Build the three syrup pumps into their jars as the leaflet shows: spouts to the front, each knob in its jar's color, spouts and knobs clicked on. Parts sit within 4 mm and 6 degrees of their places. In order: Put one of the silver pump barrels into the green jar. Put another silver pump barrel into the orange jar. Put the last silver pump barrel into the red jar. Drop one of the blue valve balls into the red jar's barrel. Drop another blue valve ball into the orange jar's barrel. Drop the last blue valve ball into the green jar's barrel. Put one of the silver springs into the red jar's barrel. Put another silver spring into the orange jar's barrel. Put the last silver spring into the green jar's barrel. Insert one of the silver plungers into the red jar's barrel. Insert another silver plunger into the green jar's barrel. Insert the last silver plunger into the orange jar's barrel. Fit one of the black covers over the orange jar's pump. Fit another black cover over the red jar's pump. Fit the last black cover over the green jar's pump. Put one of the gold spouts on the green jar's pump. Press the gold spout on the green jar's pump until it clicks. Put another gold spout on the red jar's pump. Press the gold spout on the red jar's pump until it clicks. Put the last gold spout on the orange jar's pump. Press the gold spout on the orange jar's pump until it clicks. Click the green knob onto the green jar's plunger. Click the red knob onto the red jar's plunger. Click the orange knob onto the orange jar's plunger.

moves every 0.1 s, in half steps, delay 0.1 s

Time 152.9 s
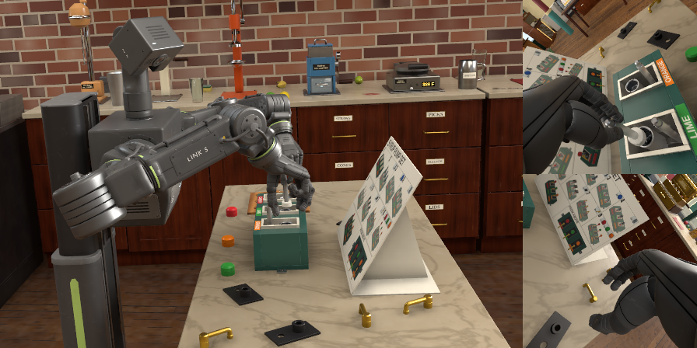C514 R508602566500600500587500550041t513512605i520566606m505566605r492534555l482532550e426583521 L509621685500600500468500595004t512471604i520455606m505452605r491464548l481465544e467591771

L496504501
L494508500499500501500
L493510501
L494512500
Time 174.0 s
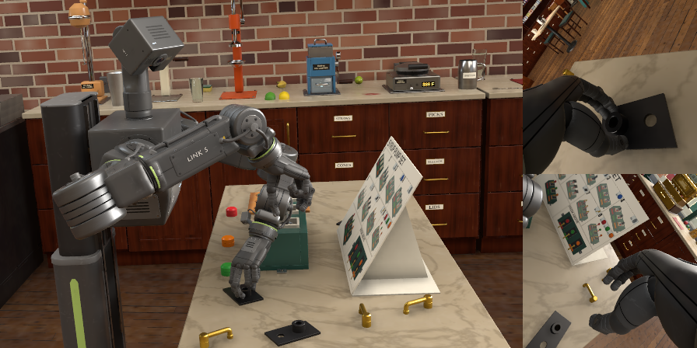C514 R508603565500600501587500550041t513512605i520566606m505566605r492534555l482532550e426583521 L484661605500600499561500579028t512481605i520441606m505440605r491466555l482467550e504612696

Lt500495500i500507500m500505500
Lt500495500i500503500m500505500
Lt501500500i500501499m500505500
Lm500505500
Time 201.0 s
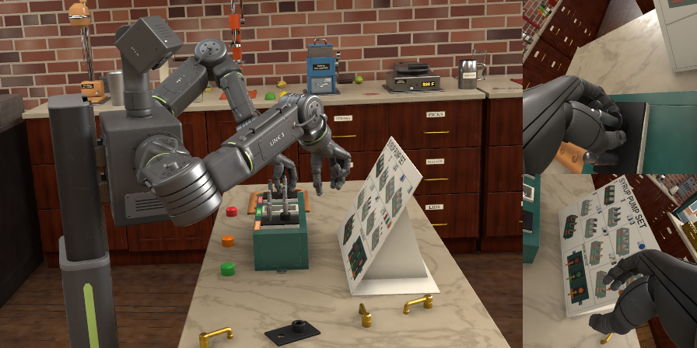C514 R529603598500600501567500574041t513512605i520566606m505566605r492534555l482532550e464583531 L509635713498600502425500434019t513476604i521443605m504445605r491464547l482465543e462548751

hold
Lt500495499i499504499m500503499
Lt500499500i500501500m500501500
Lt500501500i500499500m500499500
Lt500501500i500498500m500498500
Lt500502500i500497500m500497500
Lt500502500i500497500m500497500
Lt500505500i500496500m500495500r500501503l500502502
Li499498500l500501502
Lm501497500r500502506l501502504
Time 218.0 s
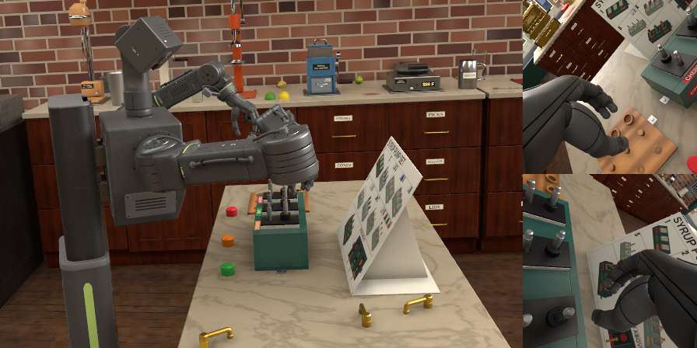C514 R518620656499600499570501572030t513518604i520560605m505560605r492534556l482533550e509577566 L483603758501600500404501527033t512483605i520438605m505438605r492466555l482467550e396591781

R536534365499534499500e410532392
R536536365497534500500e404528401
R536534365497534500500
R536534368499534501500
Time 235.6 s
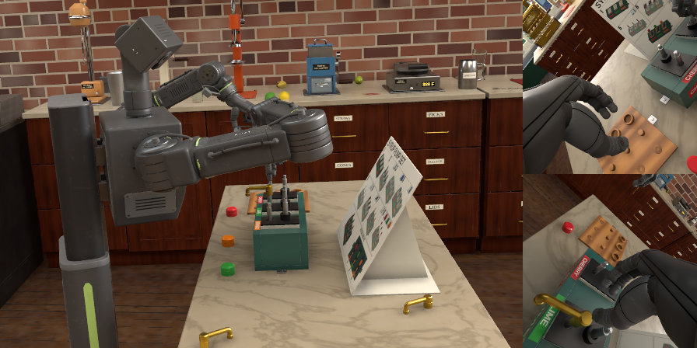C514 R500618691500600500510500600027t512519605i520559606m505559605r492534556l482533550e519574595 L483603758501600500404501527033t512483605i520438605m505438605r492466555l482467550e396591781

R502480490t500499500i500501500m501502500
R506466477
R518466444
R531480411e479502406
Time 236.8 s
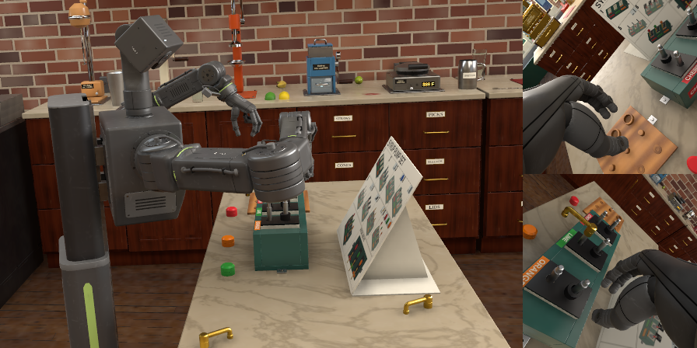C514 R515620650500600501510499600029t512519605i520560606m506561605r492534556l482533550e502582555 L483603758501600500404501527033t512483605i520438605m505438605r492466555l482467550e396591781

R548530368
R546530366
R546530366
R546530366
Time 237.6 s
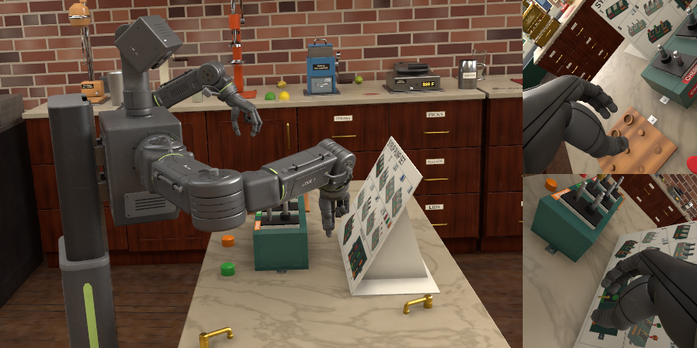C514 R531630606500600501510499600029t512519605i520560606m506561605r492534556l482533550e476588535 L483603758501600500404501527033t512483605i520438605m505438605r492466555l482467550e396591781

R563532378
R577532393
R599534418
R616534447e585504545 Le501500501
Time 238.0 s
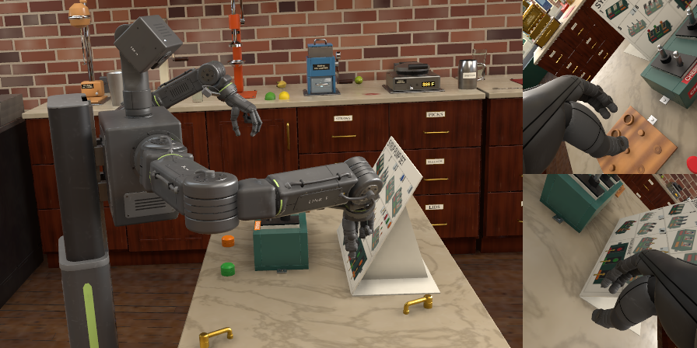C514 R542635587500600501510499600029t512519605i520560606m506561605r492534556l482533550e474589534 L483603758501600500404501527033t512483605i520438605m505438605r492466555l482467550e396591781

R628534474e608506563
R635530493e614506581
R630530502e617514596
R620530506e611516607
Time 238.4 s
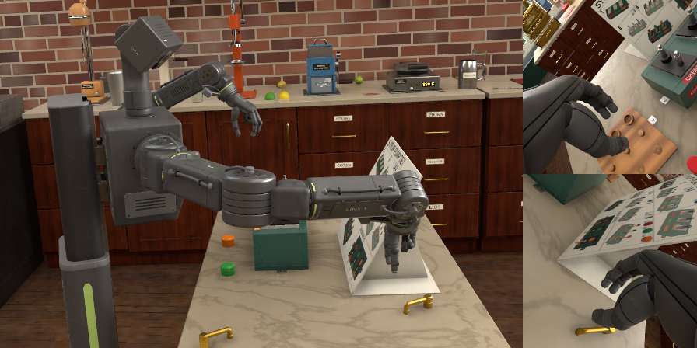C514 R563640582499600501510499600029t512519605i520560606m506561605r492534556l482533550e490590543 L483603758501600500404501527033t512483605i520438605m505438605r492466555l482467550e396591781

R592534506
R562532504
R532522502
R513512502
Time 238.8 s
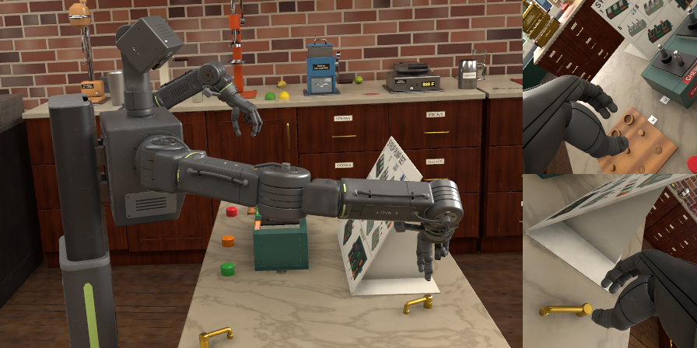C514 R579646582499600501510499600029t512519605i520560606m506561605r492534556l482533550e506594560 L483603758501600500404500527033t512483605i520438605m505438605r492466555l482467550e396592781

hold
hold
hold
hold
hold
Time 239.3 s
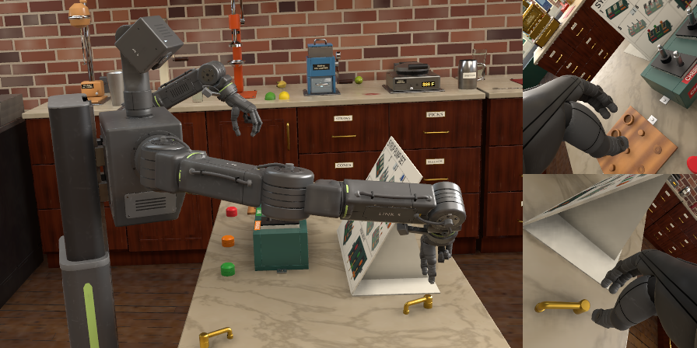C514 R579647583500600500510500600029t512519605i520560606m506561605r492534556l482533550e507594561 L483603758500600500404500527033t512483605i520438605m505438605r492466555l482467550e396591781

R499498501
hold
hold
R499498501
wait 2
R496514501
R494532503
R493552504500498500500
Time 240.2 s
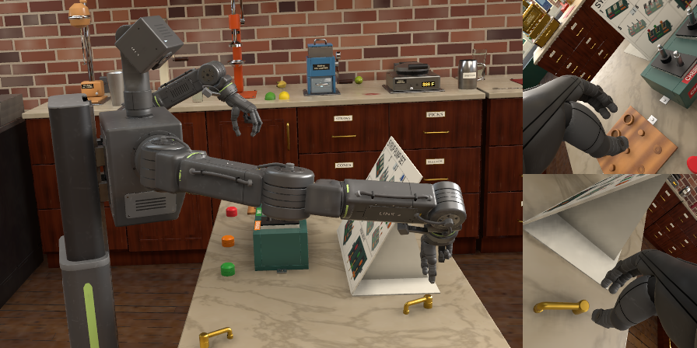C514 R579647583500600500510500600029t512519605i520560606m506561605r492534556l482533550e507594562 L483603758500600500404500527033t512483605i520438605m505438605r492466555l482467550e396591781

R494562503
R496560501
R497550500
R497532500
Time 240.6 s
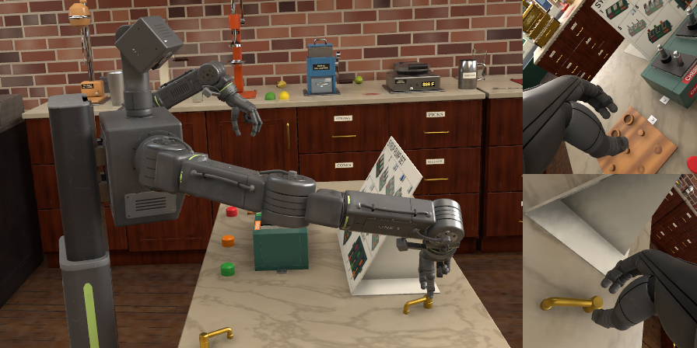C514 R579657583500600500509500600029t512519605i520560606m506561605r492534556l482533550e508598563 L483603758500600500404500527033t512483605i520438605m505438605r492466555l482467550e396591781

hold
hold
hold
hold
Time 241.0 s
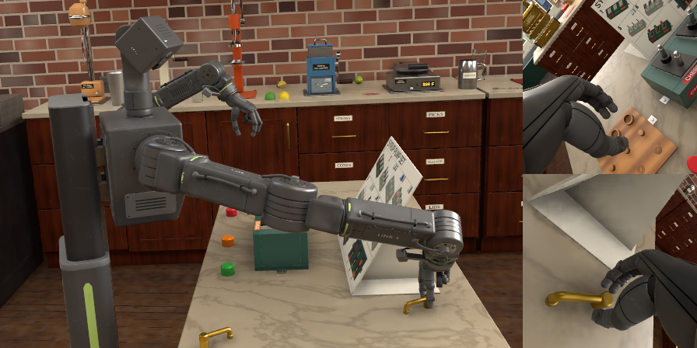C514 R579661584500600500509500600029t512519605i520560606m506561605r492534556l482533550e508601564 L483603758501600500404500527033t512483605i520438605m505438605r492466555l482467550e396591781

Rt500507500i500493500m500495500
hold
Rt500507500i500493500m500495500
Rt500506500i500493500m500495500
Rt500506500i500493500m500495500
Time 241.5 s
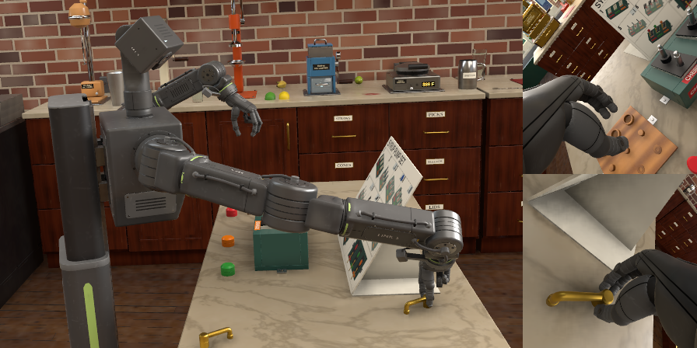C514 R579661583500600500509500600017t512525605i520553606m506555605r492534556l482533550e508601564 L483603758500600500404500527033t512483605i520438605m505438605r492466555l482467550e396591781

Rt500501499i499497499m500495500
Rm500494500
Rm500494500
Rt501506499i500496499m500499499
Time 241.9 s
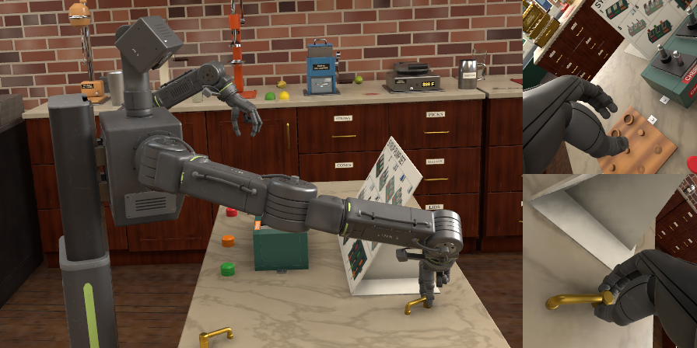C514 R579661584500600500509500600013t512524605i520551606m506549606r492534556l482533550e508601564 L483603758500600500404500527033t512483605i520438605m505438605r492466555l482467550e396591781

Rt501512498i500494499m499499499r500500499l500500499
Rt501514497m499499498r500500497l501500498
Rt501512497i498493498m499497498
Rm500496498l501500498
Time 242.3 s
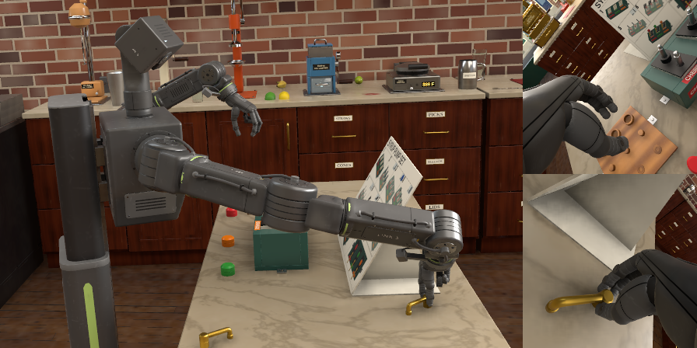C514 R579661583500600500509500600011t511527605i521551606m505550605r492534554l482533549e508601564 L483603758500600500404500527033t512483605i520438605m505438605r492466555l482467550e396591781

Rt502510497i498492497r500500498l500500498
hold
Rr500500498l500500498
Rt503511497r500500498l500500498
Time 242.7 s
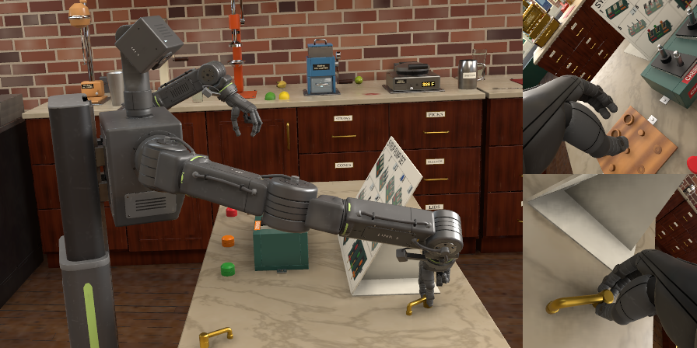C514 R579661584500600500509500600011t511527605i521550606m505549605r492534552l482533547e508601564 L483603758500600500404500527033t512483605i520438605m505438605r492466555l482467550e396591781

Rt503512496r500500498
R496496499r499500498l500501498
R487482498500502500500i498492497r499500498
R473466498500504500500i498491497m500496498r500501498
R445452498500506500500l500501499
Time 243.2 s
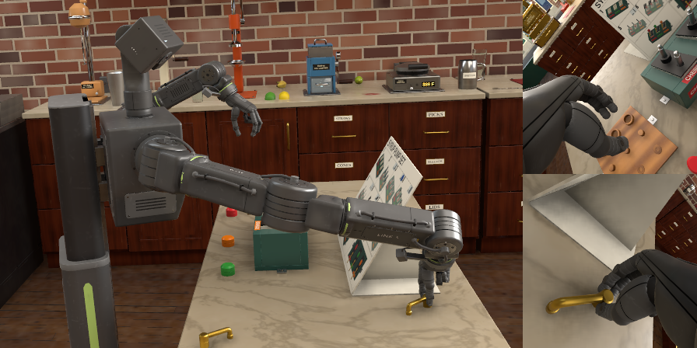C514 R578660583500600500509500600010t512527605i521550606m505549605r492534549l482534544e507600563 L483603758500600500404500527033t512483605i520438605m505438605r492466555l482467550e396591781

R414444497500510500500t503513496r500501499e414456397
R390442495501512499500t503514496m500496498r500501499l500501499
R376442498503514500500
R371440502504516501500r500501499
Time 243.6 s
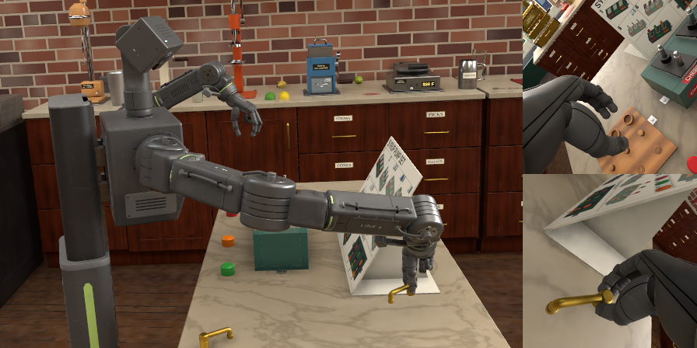C514 R567652583501600499514501599010t512527605i521550606m506549605r492535548l482535543e495594548 L483603758500600500404500527033t512483605i520438605m505438605r492466555l482467550e396592781

R378438512503518503500
R397434538501518501500
R422432566501518501500
R454432594501518501500 L499500501
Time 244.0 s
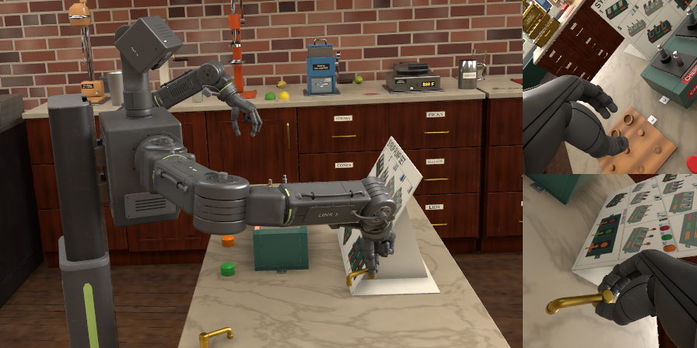C514 R548642585501600499524500597010t512527605i521550606m506550605r492536547l482535543e476590535 L483603758500600500404500527033t512483605i520438605m505438605r492466555l482467550e396591781

R482436611501518501500
R502440620501516501500
R512442625501516501500
R515442625503516500500e576486547
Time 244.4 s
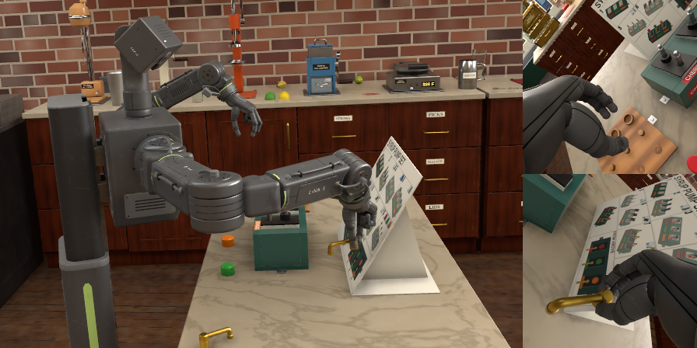C514 R543632601500600499534501594010t512527605i521550606m506550605r492536547l482535543e477589536 L483603758500600500404500527033t512483605i520438605m505438605r492466555l482467550e396591781

R515444625503516500500e578478552
R513444623501514499500
R513444623501514499500
R515444622501516499500
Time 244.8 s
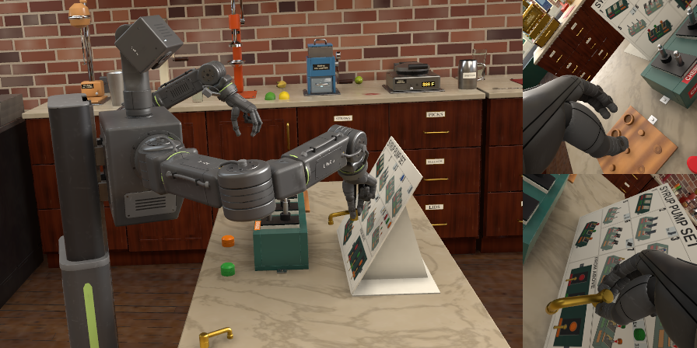C514 R546622622500600500542500591010t512527605i521550606m506550605r492536547l482535543e490586544 L483603758500600500404500527033t512483605i520438605m505438605r492466555l482467550e396591781

R515444622501516499500
R515446619501516499500i497490497
R513448612501514499500e561464586
R510458591501512499500
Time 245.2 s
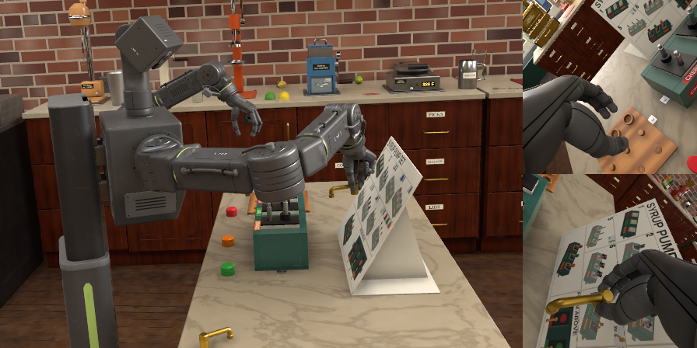C514 R549612645500600500551500586010t512527605i520551606m506550605r492536547l482535543e506580561 L483603758500600500404500527033t512483605i520438605m505438605r492466555l482467550e396591781

R507468565
R502482537
R501490516501502499500
hold
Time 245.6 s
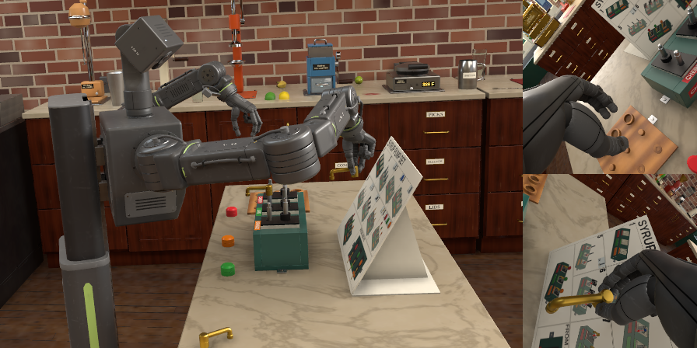C514 R551608655500600500554500584011t512527605i520551606m506550605r492536547l482535543e510577567 L483603758500600500404500527033t512483605i520438605m505438605r492466555l482467550e396591781

hold
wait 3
R497500497
R497500494
hold
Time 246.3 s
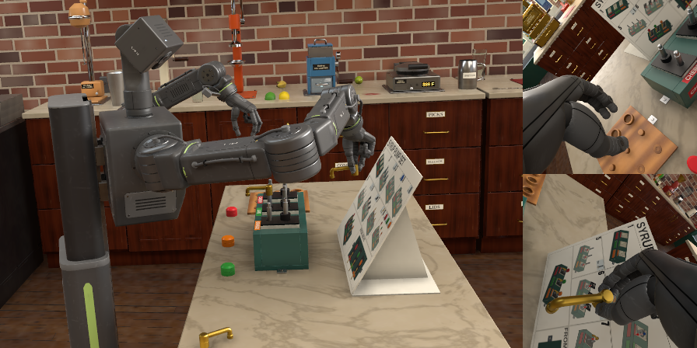C514 R551607656500600500555500584011t512527605i520551606m506550605r492536547l482535543e510577568 L483603758500600500404500527033t512483605i520438605m505438605r492466555l482467550e396591781

R497498497
hold
hold
B499502500
B495510500
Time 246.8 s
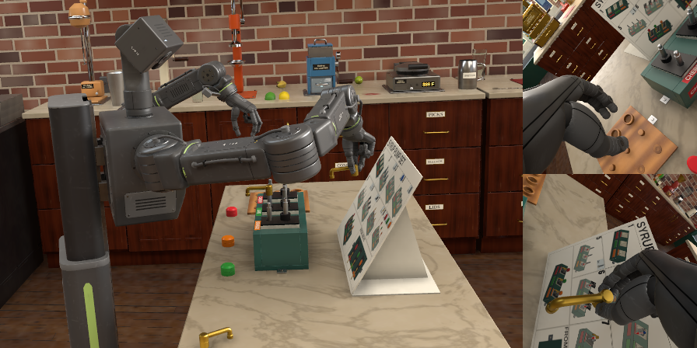C514 R551607656500600500555500584011t512527605i520551606m506550605r492536547l482535543e510577568 L483603758500600500404500527033t512483605i520438605m505438605r492466555l482467550e396591781

B490520500
R493496504 B485531500
B480540501
B476548501
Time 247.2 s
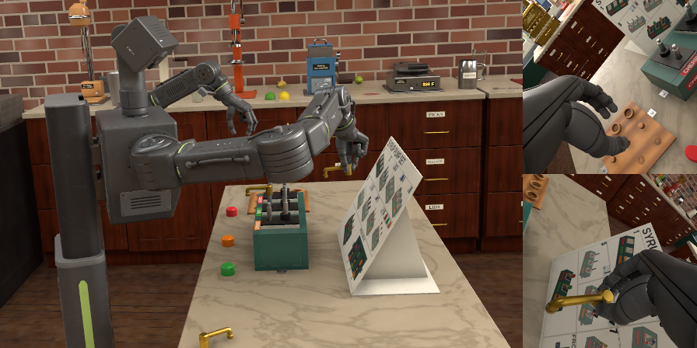C514 R544608663500600501555499584011t512527605i520551606m506550605r492536547l482535543e501577578 L476603765500600500404500527033t512483605i520438605m505438605r492466555l482467550e386592791

B474554500
B472558500
B470560500
B470560500
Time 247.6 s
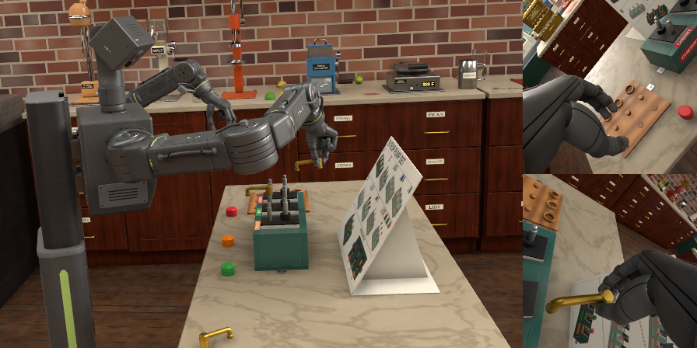C514 R529608680500600500555499584011t512527605i520551606m506550605r492536547l482535543e488577592 L461603782500600500404500526033t512483605i520438605m505438605r492466555l482467550e373591805

B472558500
B474554501
B476548501
B480541500
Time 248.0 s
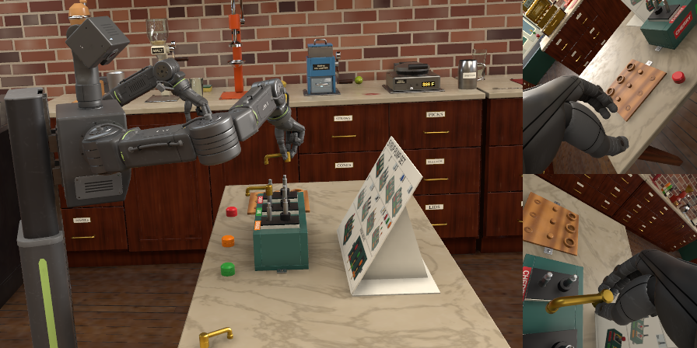C514 R508607703501600500555500584011t512527605i520551606m506550605r492536547l482535543e466577617 L440603805501600500404501526033t512483605i520438605m505438605r492466555l482467550e351591829

B484532500
B489522500
B495511500
hold
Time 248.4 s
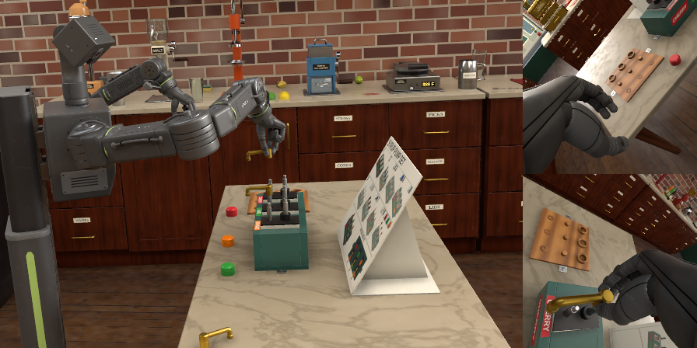C514 R499607713501600500555500584011t512527605i520551606m506550605r492536547l482535543e459577624 L431603815501600500404501526033t512483605i520438605m505438605r492466555l482467550e344591837

hold
Rt502513496i498489496m499496499
R494496500500500500500
hold
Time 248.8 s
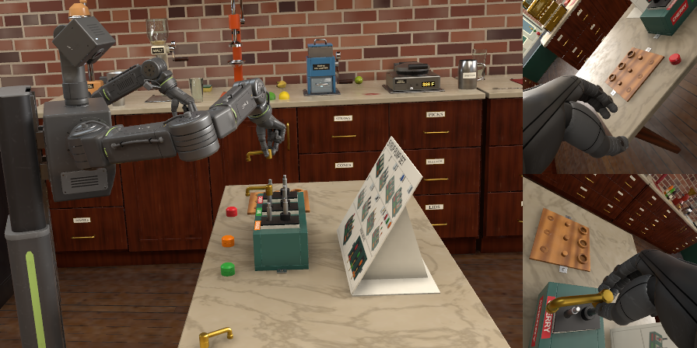C514 R500608712500600500555500584011t512527605i520551606m505549605r492536547l482535543e458577625 L432603814500600500404500526033t512483605i520438605m505438605r492466555l482467550e344591838

R497498500
hold
hold
hold
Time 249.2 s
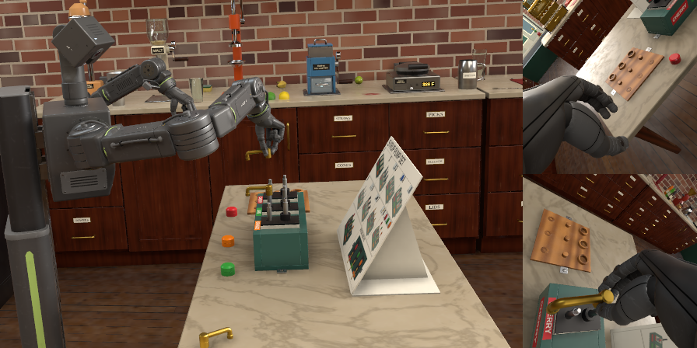C514 R499608713500600500555500584010t511527605i520550606m505549605r492536547l482535543e459577625 L431603815501600500404501526033t512483605i520438605m505438605r492466555l482467550e344591838

hold
R499510499
R499524499
R500542500
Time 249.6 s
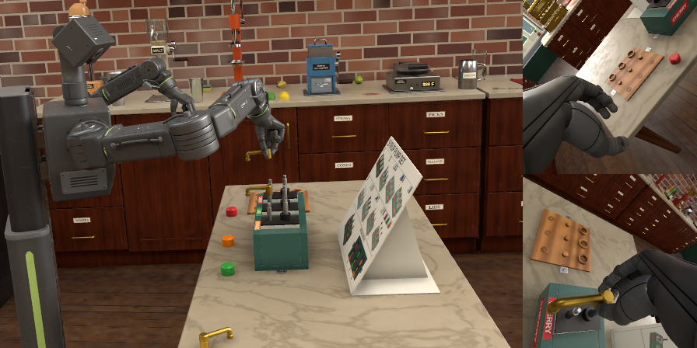C514 R499608713500600500555500584010t511527605i520550606m505549605r492536547l482535543e459577625 L431603815501600500404501526033t512483605i520438605m505438605r492466555l482467550e344591838

R501550501
R501548501
R500538500
R499524499
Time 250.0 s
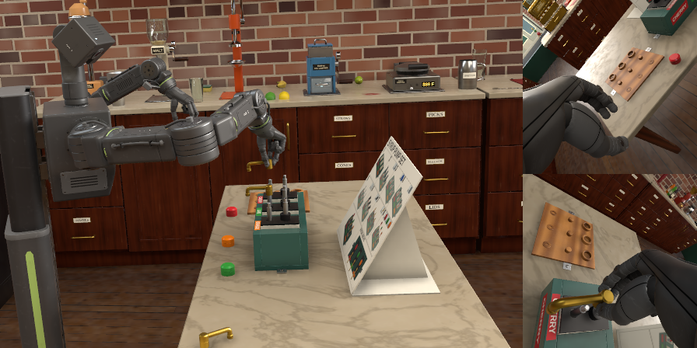C514 R500616713500600500555500584010t511527605i520550606m505549605r492536547l482535543e459580625 L431603815500600500404500526033t512483605i520438605m505438605r492466555l482467550e344591838

hold
hold
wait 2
R497500497500504500500
R497504497504510499500
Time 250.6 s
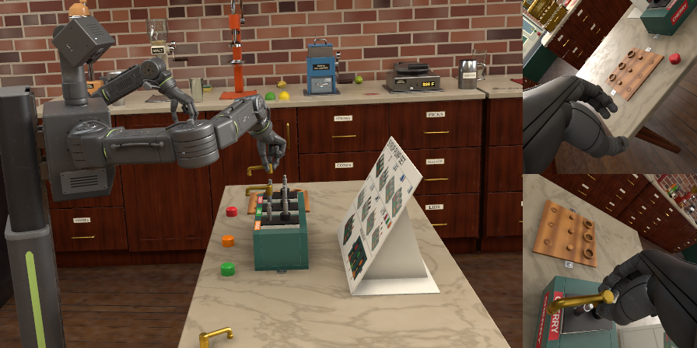C514 R500618713500600500555500584010t511527605i520550606m505549605r492536547l482535543e459582624 L431603815501600500404500526033t512483605i520438605m505438605r492466555l482467550e344591838

R497510494506516497500
R497512494507520496500
R497514494509520495500
R494512497509518495500
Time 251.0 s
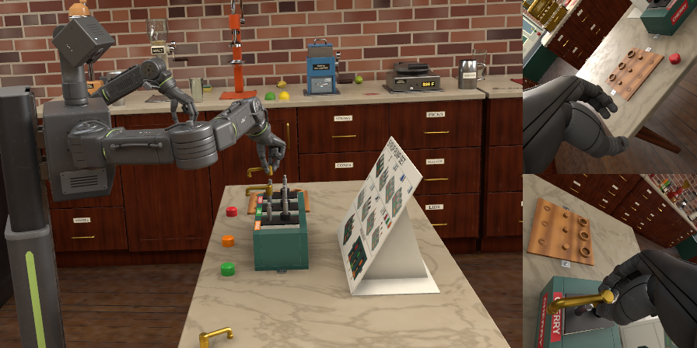C514 R500620713501600502561497579010t511527605i520550606m505549605r492536547l482535543e458582623 L431603815500600500404500526033t512483605i520438605m505438605r492466555l482467550e344591838

R496514499506512497500
R497514497
R499514499
R499514499
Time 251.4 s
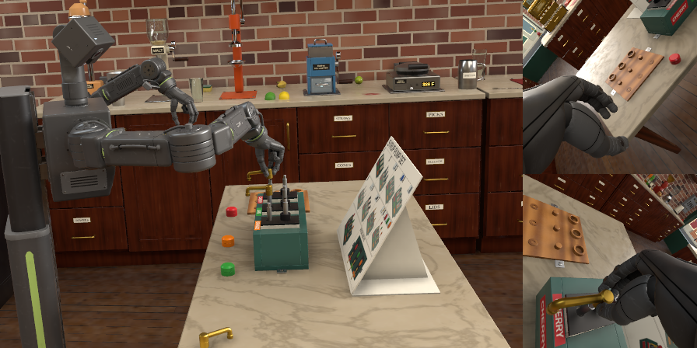C514 R499622713504600506567493574010t511527605i520550606m505549605r492536547l482535543e458584622 L431603815501600500404500526033t512483605i520438605m505438605r492466555l482467550e344591838

R499514499
hold
hold
hold
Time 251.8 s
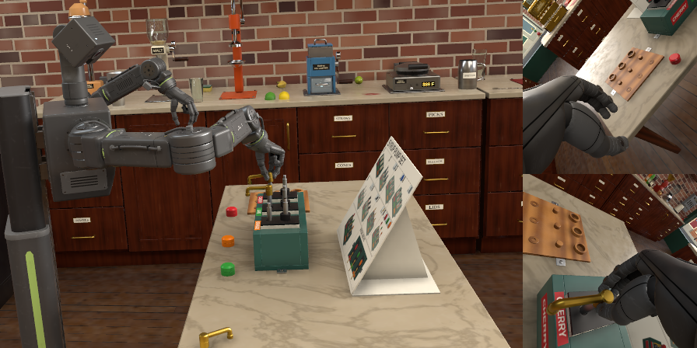C514 R499625713504600506567493574010t511527605i520550606m505549605r492536547l482535543e458585622 L431603815500600500404500526033t512483605i520438605m505438605r492466555l482467550e344591838

R497500497
hold
hold
Rt502508498i499493498m500498499
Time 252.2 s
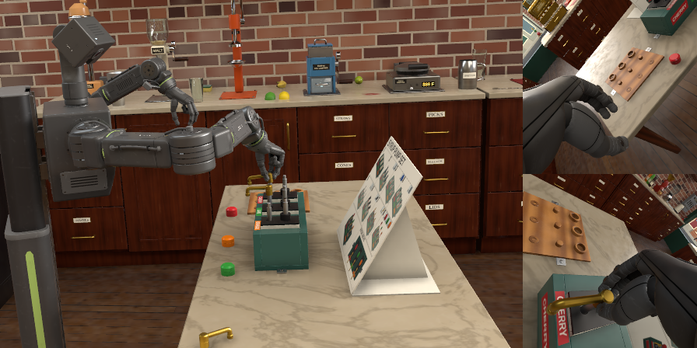C514 R499625713504600506567493574010t511527605i520550606m505549605r492536547l482535543e457585621 L431603815500600500404500526033t512483605i520438605m505438605r492466555l482467550e344591838

Rt500501500i500499500m500499500
Rt500499500i500501500m500501500
Rt500499500i499501500m500502500
Rt500498500i499502500m500502500
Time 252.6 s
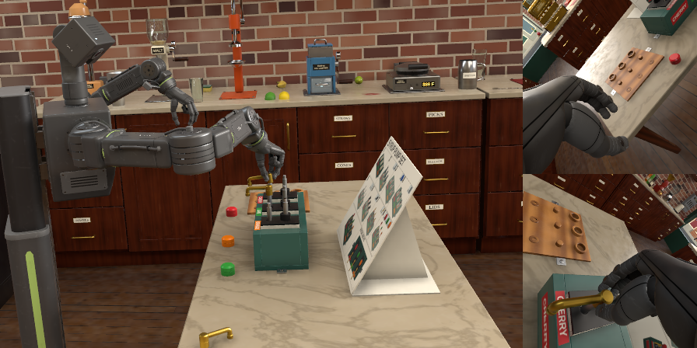C514 R499625713504600506567493574013t511525605i521552606m505550605r492536547l482535543e457585621 L431603815500600500404500526033t512483605i520438605m505438605r492466555l482467550e344591838

Rt500498500i500502500m500503500
Rt501494500i500509499m500507500r500500501l500499502
Rt501495500i500507499r500499503l500499503
Rt501497500i500504499r500498506l501498503
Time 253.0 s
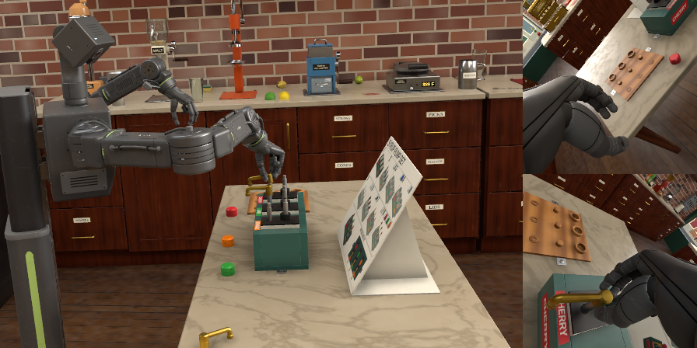C514 R499625713504600506567493574022t511522605i520557606m505556605r492536547l482534544e457585621 L431603815501600500404500526033t512483605i520438605m505438605r492466555l482467550e344591838

Rt501499500l501499504
Rl500500503
Rr500500503
Rm501500500r500500502l500500501
Rl500500501
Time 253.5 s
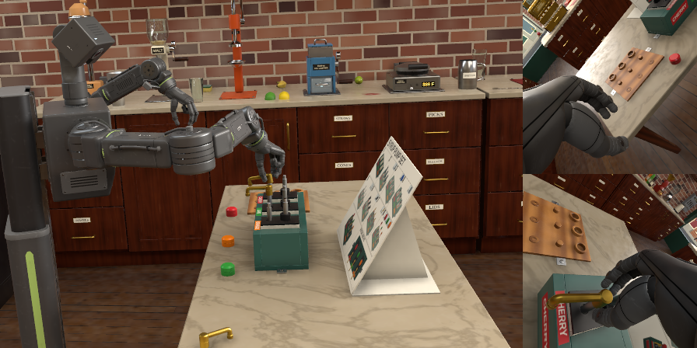C514 R499625713504600506567493574027t512520605i520559605m505558605r492534554l482533549e457585621 L431603815500600500404500526033t512483605i520438605m505438605r492466555l482467550e344591838

Rr500500501l501499502
Rl500500501
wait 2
R499498501494500503500t500506500i500495500m500495500
R500498503489500505500t500507500e511484520
R500498503489500505500i500495500m500495500
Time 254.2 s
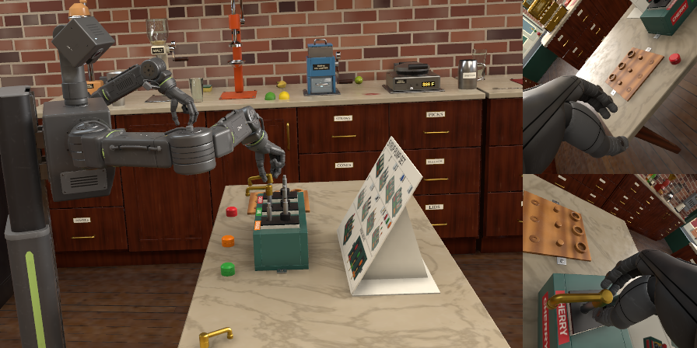C514 R499625713503600504567495574022t512522605i520557605m506556605r492534555l482533550e458585622 L431603815501600500404500526033t512483605i520438605m505438605r492466555l482467550e344591838

R500498503493500504500t500506500i500495500m500495500
Rt500506500i500495500m500495500
Rt500501499i500495500m500494500
Rt501506498i499498499m499498499
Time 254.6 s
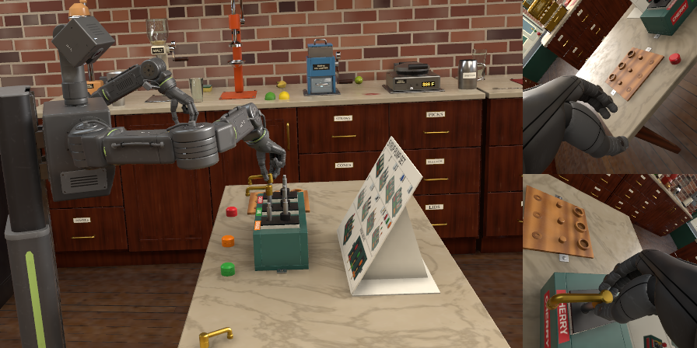C514 R499625713500600500567500574013t512526606i520552606m506551606r492534555l482533550e459583624 L431603815500600500404500526033t512483605i520438605m505438605r492466555l482467550e344591838

Rt502511497i499497499m499497498r500500499l501500499
Rt502512497r500500497l501500498
Rt501511497m500497498
Ri499495498l500500498
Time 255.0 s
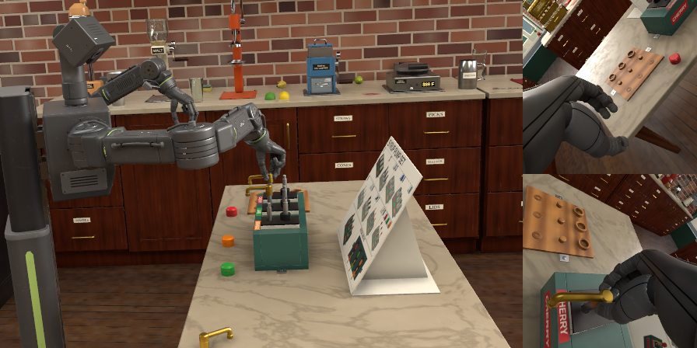C514 R499625713500600500567500574012t512527605i520552606m505551605r492534553l482533548e459583624 L431603815501600500404500526033t512483605i520438605m505438605r492466555l482467550e344591838

Rt501509497m500496498r500500498l500500498
hold
Rm500496499r500500498l500500498
hold
hold
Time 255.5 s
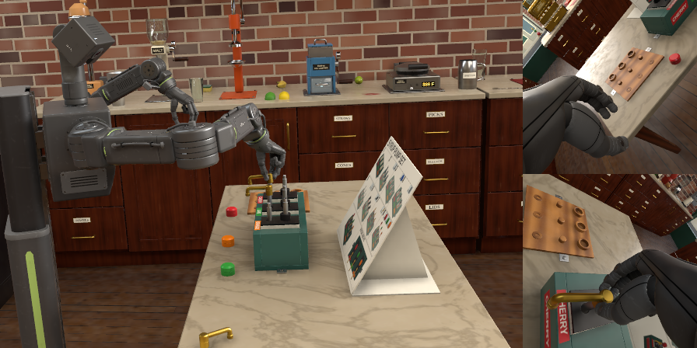C514 R499625713500600500567500574011t512527605i520552605m505551605r492534551l482533546e459583624 L431603815500600500404500526033t512483605i520438605m505438605r492466555l482467550e344591838

R499498499500494500500r499501498l500501499
R499498499500488500500
R499498499500484500500
R499498499500484500500
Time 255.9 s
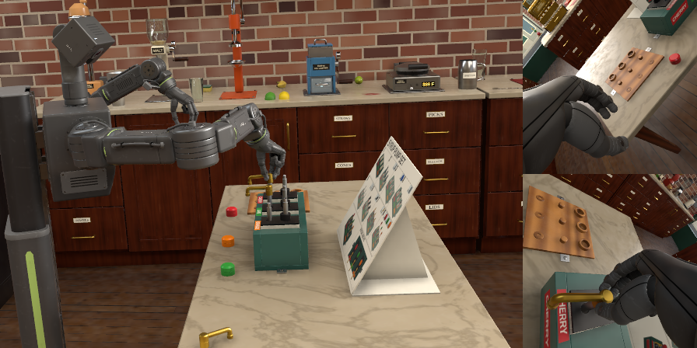C514 R499625713500600500565500576011t512527605i520552605m505550605r491534549l482534545e459583624 L431603815500600500404500526033t512483605i520438605m505438605r492466555l482467550e344591838

hold
hold
hold
hold
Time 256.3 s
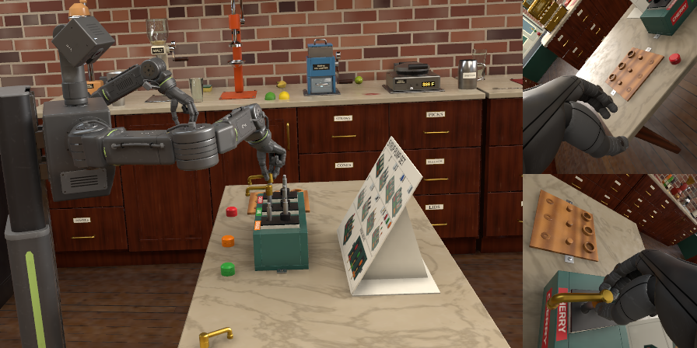C514 R499625713500600500560500580011t512527605i520552605m505550605r491534549l482534544e459583624 L431603815501600500404500526033t512483605i520438605m505438605r492466555l482467550e344591838

Rt500507498i500497499m500497499r500501499
Rt500502500i500499500m500499500r500501500
Rt500499500i500501500m500501500r500499500
Rt500499500m500501500r500499500
Rt500499500i500502500m500502500
